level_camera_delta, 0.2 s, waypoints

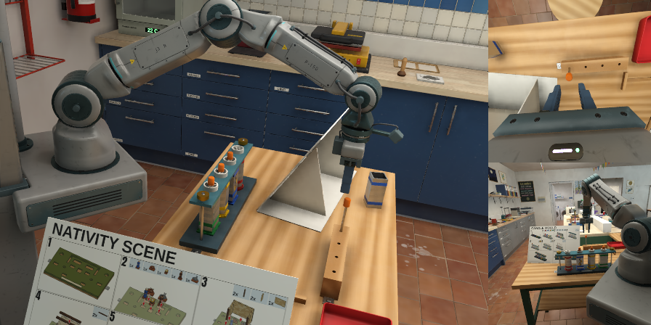R 285 523 969, 1 100 0, -27 1 -96, 34. Base. Camera 714, 3 45 89, 100 -8 0

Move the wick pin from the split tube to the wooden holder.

R459475509500500500500 B500500500
